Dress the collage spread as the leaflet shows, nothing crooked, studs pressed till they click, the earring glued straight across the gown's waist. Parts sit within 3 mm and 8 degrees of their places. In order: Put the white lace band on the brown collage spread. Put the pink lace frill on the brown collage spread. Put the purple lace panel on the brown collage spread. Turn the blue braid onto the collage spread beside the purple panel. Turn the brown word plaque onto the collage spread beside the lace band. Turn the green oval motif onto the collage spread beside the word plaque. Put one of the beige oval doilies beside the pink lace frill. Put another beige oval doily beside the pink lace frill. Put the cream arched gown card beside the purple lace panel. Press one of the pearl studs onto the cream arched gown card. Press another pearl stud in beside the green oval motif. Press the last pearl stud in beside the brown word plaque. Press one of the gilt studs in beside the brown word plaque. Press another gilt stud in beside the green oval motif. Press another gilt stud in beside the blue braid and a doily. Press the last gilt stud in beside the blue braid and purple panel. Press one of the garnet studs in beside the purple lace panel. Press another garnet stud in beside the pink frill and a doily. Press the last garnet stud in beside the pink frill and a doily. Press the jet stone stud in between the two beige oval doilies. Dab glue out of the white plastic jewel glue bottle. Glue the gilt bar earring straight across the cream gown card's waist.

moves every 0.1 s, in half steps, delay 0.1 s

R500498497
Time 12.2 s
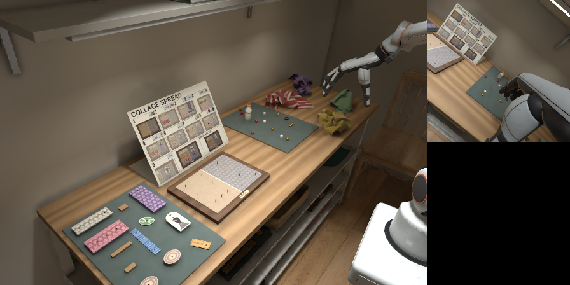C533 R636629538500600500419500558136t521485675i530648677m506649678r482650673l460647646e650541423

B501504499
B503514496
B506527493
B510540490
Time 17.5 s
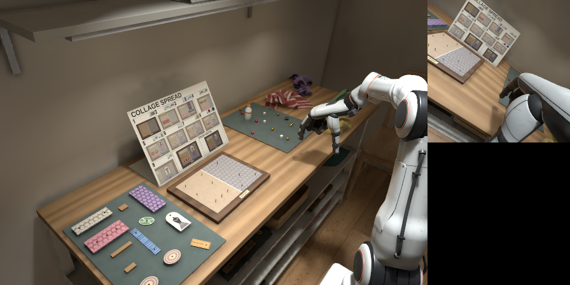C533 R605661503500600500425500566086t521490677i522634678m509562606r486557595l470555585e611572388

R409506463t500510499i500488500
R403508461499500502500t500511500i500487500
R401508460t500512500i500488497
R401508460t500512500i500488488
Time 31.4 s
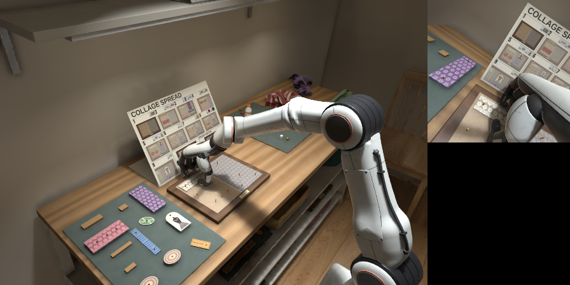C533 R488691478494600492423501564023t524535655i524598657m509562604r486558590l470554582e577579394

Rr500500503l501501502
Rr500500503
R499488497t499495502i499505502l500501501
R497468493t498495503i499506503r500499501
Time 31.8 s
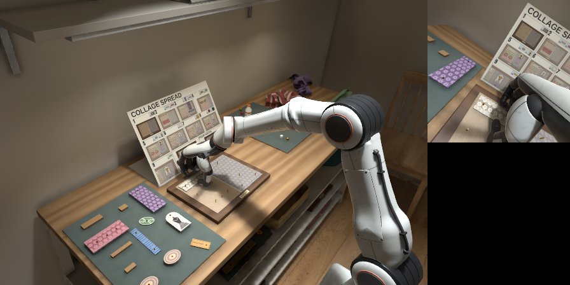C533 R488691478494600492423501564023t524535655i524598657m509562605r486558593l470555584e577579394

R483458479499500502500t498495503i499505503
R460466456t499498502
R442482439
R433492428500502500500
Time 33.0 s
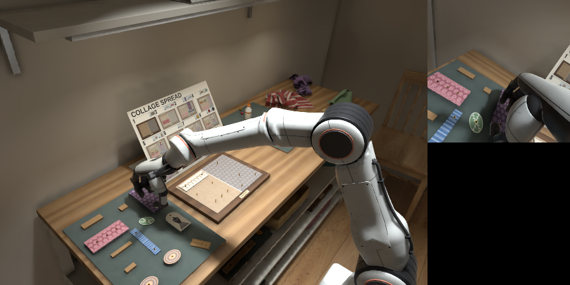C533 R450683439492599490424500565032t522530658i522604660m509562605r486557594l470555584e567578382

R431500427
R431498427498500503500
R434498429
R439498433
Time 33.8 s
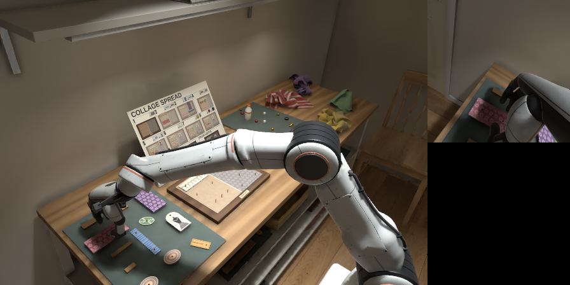C533 R425686412491599490425500566032t522530658i522604660m509562605r486557594l470555584e552585375

R501500498499500502500
hold
hold
hold
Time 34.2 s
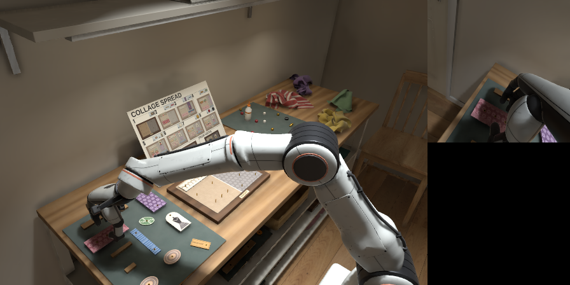C533 R424686412491599489425500566032t522530658i522604660m509562605r486557594l470555584e551586375

hold
R503496502
hold
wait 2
R504514501
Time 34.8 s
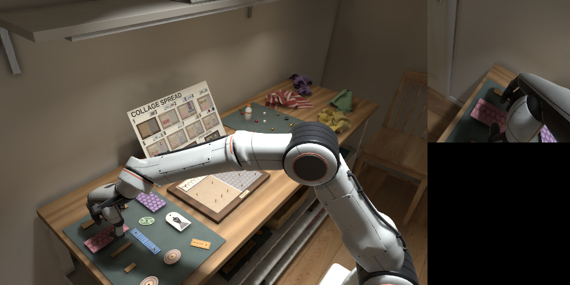C533 R425686412491599489425500566032t522530658i522604660m509562605r486557594l470555584e552586375

R504528501
R504530501
R503520499
hold
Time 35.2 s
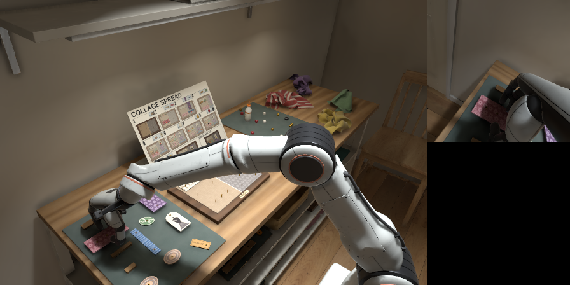C533 R425691412491599489425500566032t522530658i522604660m509562605r486557594l470555584e550587375

hold
hold
hold
Rt501504496i501497496
R502500501t501506496i501495496
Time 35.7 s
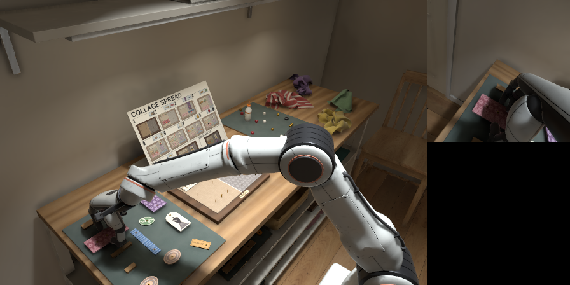C533 R425693412491599489425500566032t522530658i522603660m509562605r486557594l470555584e550587375

Rt501505497i501495497
Rt500499501i500500499
Rt499500502i500499500m500500499r500500499
Rt499503501i500497499m500500496r500500496l501501497
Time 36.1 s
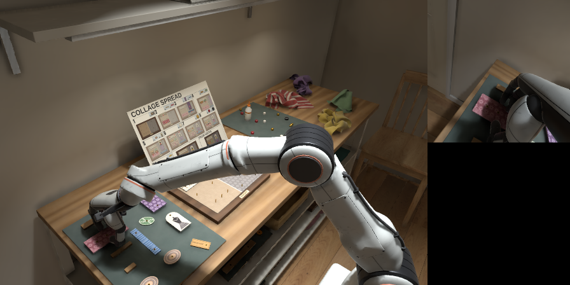C533 R425693412491599489425500566027t523533656i523600656m509562605r486557594l470555584e550587375

Rt500504498i500496499m500500495l501501496
Rm500500495r500500496
Rt501504497i501495498m500500495r500500496l501501496
Rm500500496r500501496
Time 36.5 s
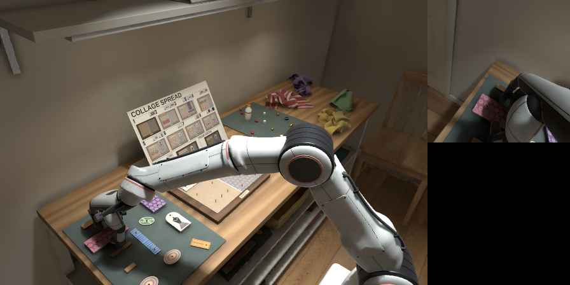C533 R425693412491599489425500566027t523533656i523600657m509562600r486557589l470556581e550587375

Rm500500496r500501496l500501497
Rm500500496r500501496l500501497
hold
R503494499t500505499m500500496r500501496l500501497
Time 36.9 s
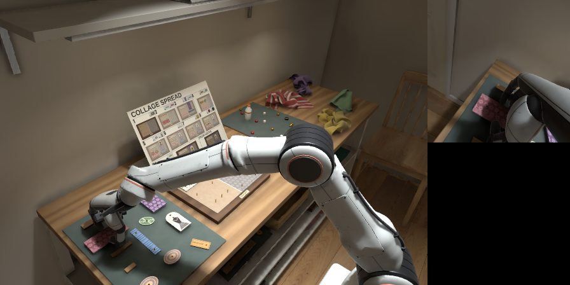C533 R425693412491599489425500566028t523532655i524600656m509562594r486558584l470558576e550587375

R506476502t500506498i501494498m500501496l500501497
R511456505r500501497l500501497
R532448517m500502498r499502498
R559454527
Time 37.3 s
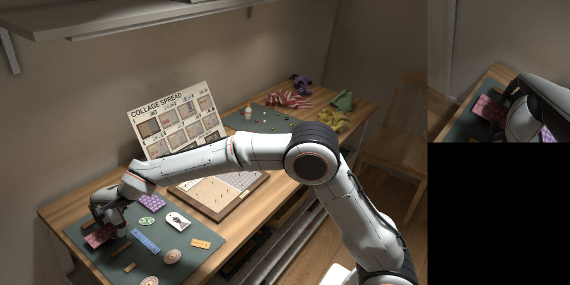C533 R426687413490599489425500566028t523532655i524600656m509563590r486559581l469559573e552586375

R578470538
R589486543500498500500r500502499
R594498546
R596498548
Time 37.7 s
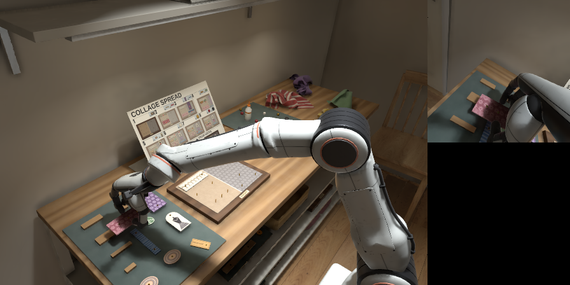C533 R443682422490599490424499566029t523532655i524600656m509564589r486561580l469559572e564578375

R592498545
R594498546498500499500
R597500546498498499500
R595498545
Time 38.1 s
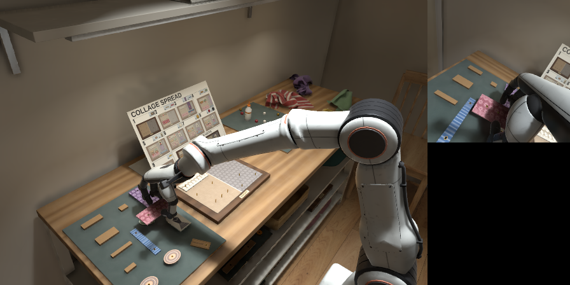C533 R463682432489599489424499565029t523532655i524600656m509564589r486561579l469559572e577573375

R595498545
R594498546
R594500546
R594500546
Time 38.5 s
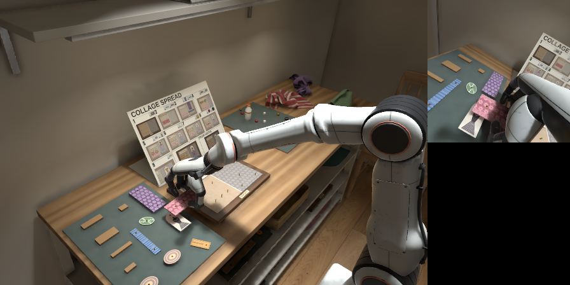C533 R484682442489599489424499565029t523532655i524600656m509564589r486561579l469559572e587570373

R592500545501498498500
R592500545
R587502542
R576504537
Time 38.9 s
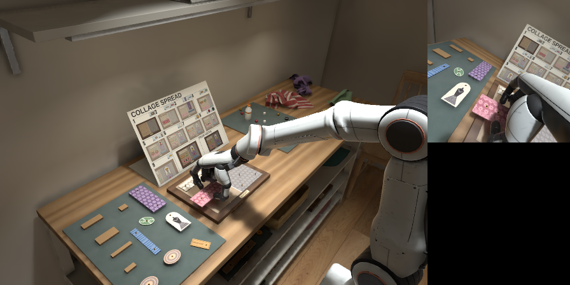C533 R504682452489599490423498564029t523532655i524600656m509564589r486561579l469559572e594568371

R554518524
R530526513
R513522506
hold
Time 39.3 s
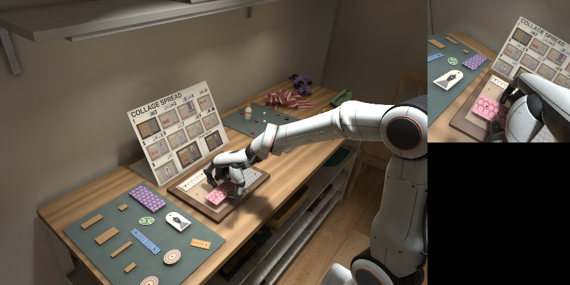C533 R514686456489599489423499564029t523532655i524600656m509564589r486561579l469559572e596568372

R501498498500500500500
R501498498
hold
hold
R501500498499500502500
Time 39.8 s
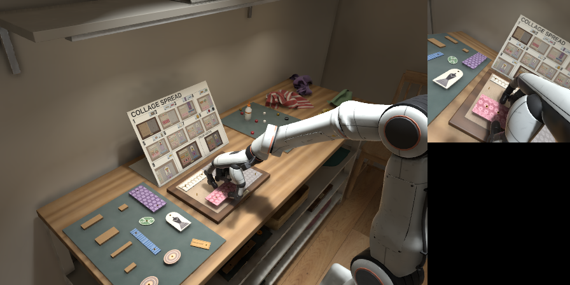C533 R514686457489599489423499564029t523532655i524600656m509564589r486561579l469559572e596568373

R500502500498500503500
R502502501498500503500
R503502499498500503500
R501504498
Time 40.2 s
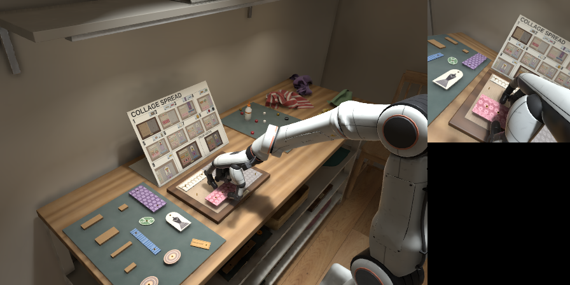C533 R514687457488599488423498564029t523532655i524600656m509564589r486561579l469559572e595569374

R501506498499500502500
R500506500
R502504501
hold
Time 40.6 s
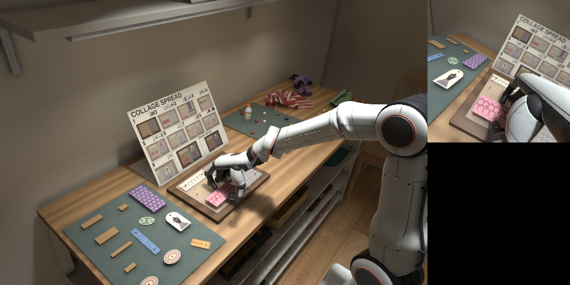C533 R513688457486598487423498564029t523532655i524600656m509564589r486561579l469559572e595569375

R501498498
hold
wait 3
Rt500505499i501493497
R501500498
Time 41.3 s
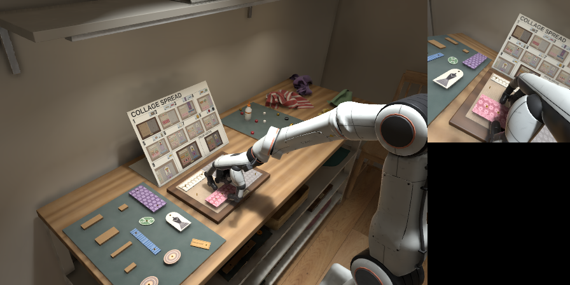C533 R513688457486598487423498564029t523532655i524600656m509564589r486561579l469559572e595569375

hold
hold
hold
R501504498498500499500
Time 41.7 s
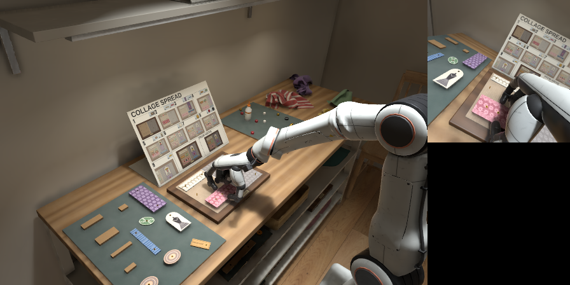C533 R513689457486598487423498564029t523532655i524600656m509564589r486561579l469559572e595569375

R501508498
R500510500498500499500
R500508500
R501504498
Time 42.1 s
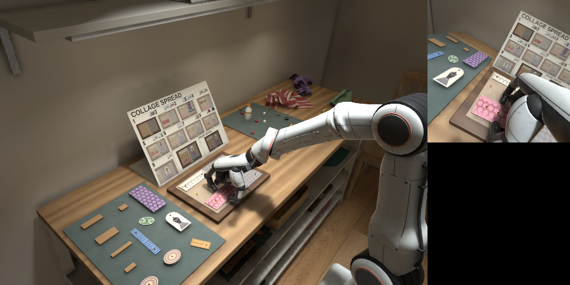C533 R513690457487598486423499564029t523532656i524599656m509564589r486561579l469559572e594569376

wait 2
Rt500503499i500497499
Rt501500500i500499500
Rt500499502i500501500
Rt499498503i500502502
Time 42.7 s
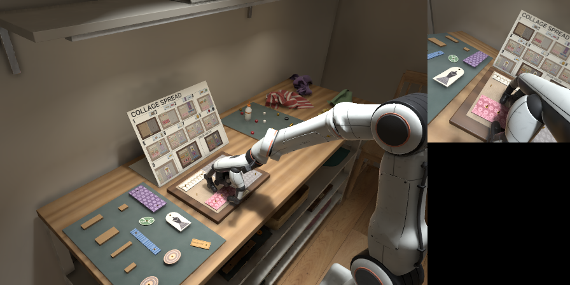C533 R513691456487598486423499564029t523532656i524600656m509564589r486561579l469559572e594569376

Rt499498503
Rt498500500i499502503m500499503r500499502l500499502
Rt498500500
Rt498499500r500499502
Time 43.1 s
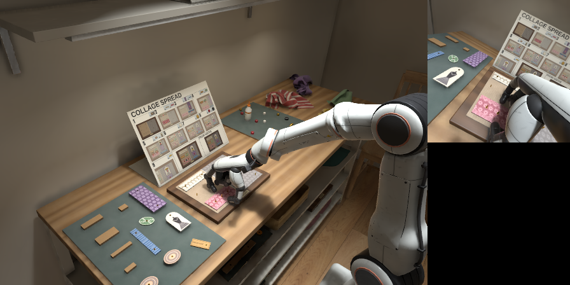C533 R513691456487598486423499564031t522531658i523602658m509563591r486561580l469559573e594569376

hold
Rt500499501
hold
R500488500500502500500t499498503i500501503
R496468499500504500500
R487458498500510500500t500498502m500499504r500499503l501498503
